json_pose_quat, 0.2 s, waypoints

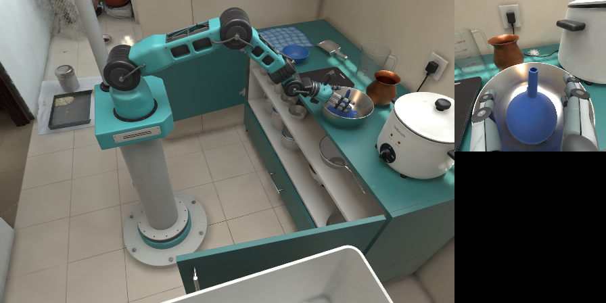R 798 -168 349, 92 -20 -34, -21 -98 0, 106, tips 0 -62 123, 19 57 126, 0 59 124, -19 57 126. Camera 92 -972 1093, 19 65 -73, 96 -29 -1
{"arm": {"position": [0.798, -0.168, 0.349], "rotation": [0.061, 0.813, -0.084, 0.573], "gripper": 0.106, "thumb": [0.000, -0.062, 0.123], "index": [0.019, 0.057, 0.126], "middle": [0.000, 0.059, 0.124], "ring": [-0.019, 0.057, 0.126]}}

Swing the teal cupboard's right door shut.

{"arm": {"position": [0.728, -0.157, 0.389], "rotation": [0.057, 0.854, -0.091, 0.508], "gripper": 0.093, "thumb": [0.000, -0.055, 0.122], "index": [0.019, 0.053, 0.124], "middle": [0.000, 0.051, 0.123], "ring": [-0.019, 0.053, 0.124]}}
